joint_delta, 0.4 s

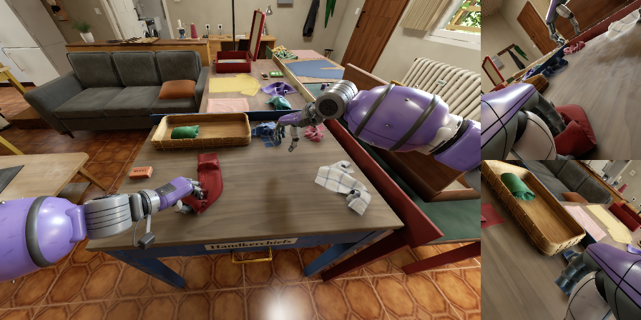R joints 105 52 -77 93 70 -56 19, 611 -200 908, 0 0 -100, 91 42 0, 52, tips 15 13 124, 21 80 125, 4 81 125, -13 81 121. L joints 93 66 -96 126 16 -27 57, 455 115 822, 23 -21 -95, -71 63 -31, 29, tips 15 -23 124, 21 -66 125, 4 -67 125, -13 -68 122. Torso joints 385. Base. Head -5 45. Camera 181 -7 1267, 70 -6 -71, -9 -100 0

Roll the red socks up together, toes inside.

R500500500499500500500501t500500500i500500500r500500501 L496493503493496500503488t500495500i500507500m500508500r500508500 B500500500 E500501
